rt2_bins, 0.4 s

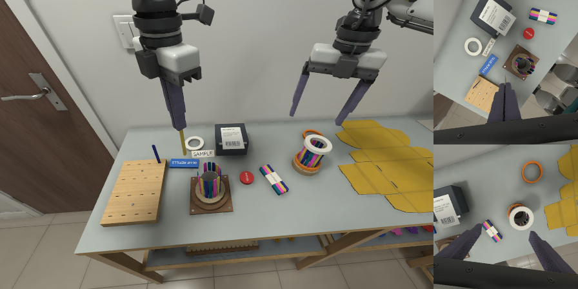R 501 -319 1047, 0 0 -100, -45 -89 0, 108. L 465 46 1078, 0 0 -100, -77 -64 0, 1. Base. Camera 150 -9 1321, 70 -7 -72, -11 -99 0

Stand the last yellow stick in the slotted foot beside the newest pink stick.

0 128 128 128 128 128 128 41 114 106 65 129 128 139 255 128 128 128
